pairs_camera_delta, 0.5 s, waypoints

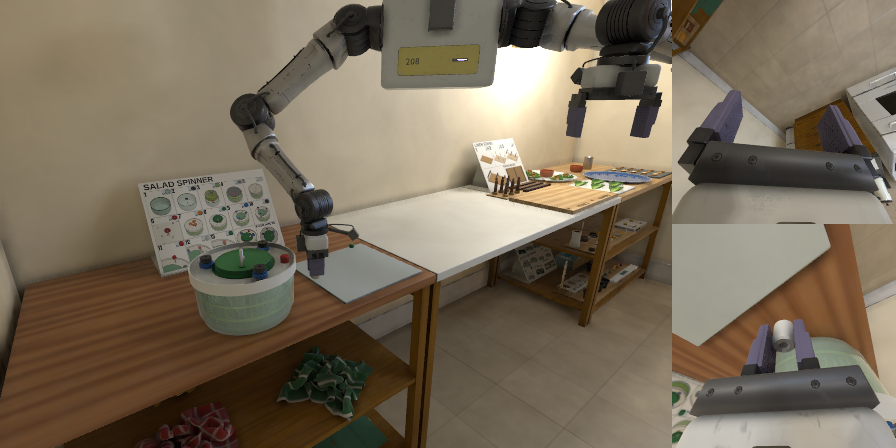R -53 117 952, 1 95 32, 21 31 -93, 25. L 477 -166 632, 1 95 32, 98 4 -17, 94. Base. Camera 498, -1 -95 -32

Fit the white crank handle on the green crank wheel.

R: position x=-25 y=-102 z=-52 rotation rx=+0.2 ry=+0.0 rz=-0.1 grip=-25 | L: position x=+0 y=+0 z=+0 | base forward=+0 left=+0 turn_left=+0.0
